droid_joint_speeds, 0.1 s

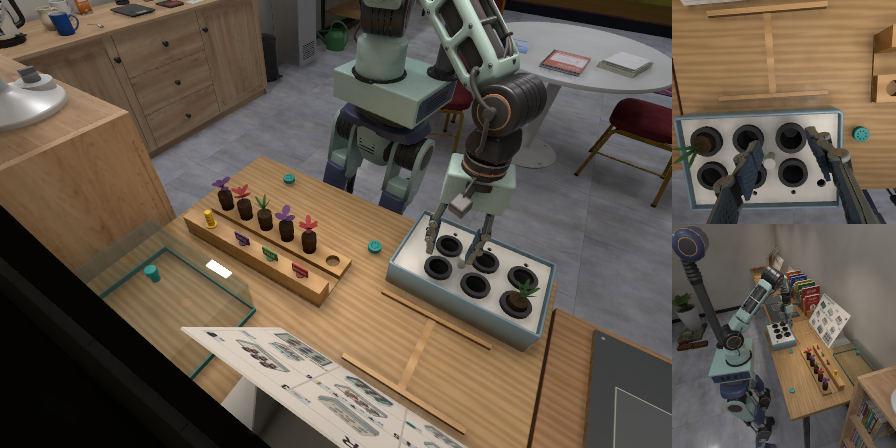R joints -23 48 41 95 -38 50 58, 362 420 165, 0 2 -100, 35 -94 -2, 60. Torso joints 442. Camera 812 505 644, -53 -43 -73, -65 76 3

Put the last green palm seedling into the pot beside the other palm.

[0.63, -0.14, 0.18, 0.47, -0.15, -0.17, -0.49, 0.57, 0.001]
